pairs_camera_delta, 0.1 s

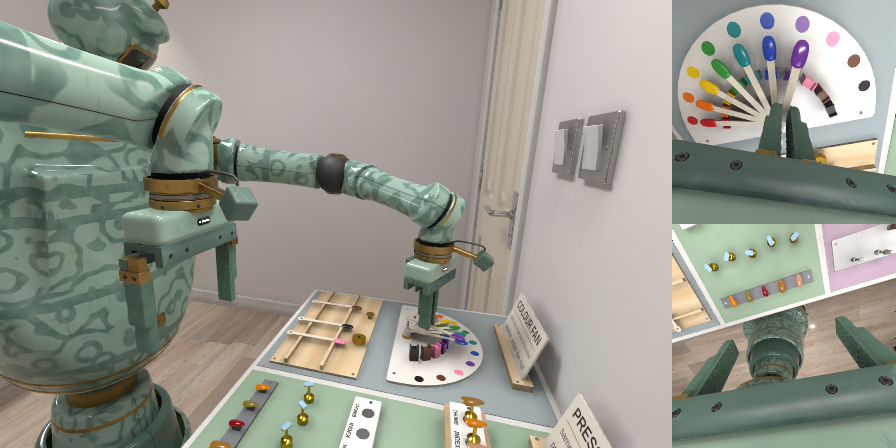R -161 98 386, -2 97 23, -34 21 -92, 110. L 168 178 636, -2 97 23, -66 15 -73, 7. Base. Camera 366, 2 -97 -23

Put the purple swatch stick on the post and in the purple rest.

R: position x=+0 y=+0 z=+0 | L: position x=+0 y=+4 z=+1 grip=-1 | base forward=+0 left=+0 turn_left=+0.0
